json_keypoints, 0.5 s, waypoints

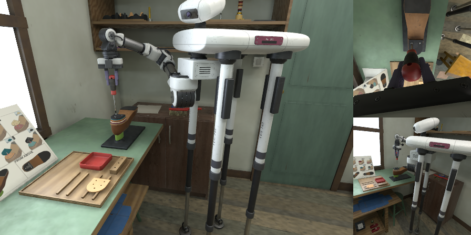R 560 -181 334, 0 1 -100, -97 24 0, 31. Base. Camera 567 874 521, -30 -89 -35, -95 31 2
{"arm": {"points": [560.5, -181.6, 453.9, 585.1, -187.1, 333.8, 535.3, -174.7, 334.0]}, "base": [0.0, 0.0, 0.000]}

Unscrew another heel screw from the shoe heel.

{"arm": {"points": [558.8, -182.8, 445.5, 576.8, -173.1, 325.4, 538.6, -189.9, 325.6]}, "base": [-0.1, 0.0, 0.000]}
